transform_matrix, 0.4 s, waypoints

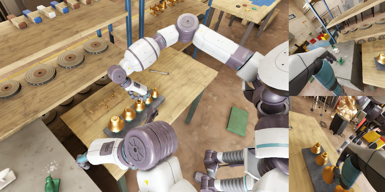R 678 -80 146, 0 -1 -100, -98 -22 0, 0, tips 25 42 133, 27 70 136, 9 55 79. L 594 399 437, 0 -1 -100, -97 -24 0, 119, tips 21 14 152, 30 -130 154, 6 -130 154. Base. Camera 445 544 992, 20 -61 -77, -94 -34 3
right matrix: 0.220 -0.975 0.002 0.678 -0.975 -0.220 -0.007 -0.080 0.007 0.000 -1.000 0.146; gripper: 0.000; thumb: 0.025 0.042 0.133; index: 0.027 0.070 0.136; middle: 0.009 0.055 0.079
left matrix: 0.243 -0.970 0.004 0.594 -0.970 -0.243 -0.008 0.399 0.008 -0.002 -1.000 0.437; gripper: 0.119; thumb: 0.021 0.014 0.152; index: 0.030 -0.130 0.154; middle: 0.006 -0.130 0.154
base: 0.000 0.000 0.000

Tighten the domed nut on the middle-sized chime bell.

right matrix: -0.609 -0.793 -0.005 0.678 -0.794 0.609 0.000 -0.078 0.003 0.004 -1.000 0.144; thumb: 0.026 0.051 0.129; index: 0.029 0.061 0.130
left matrix: 0.244 -0.970 0.003 0.593 -0.970 -0.244 -0.008 0.399 0.008 -0.001 -1.000 0.437
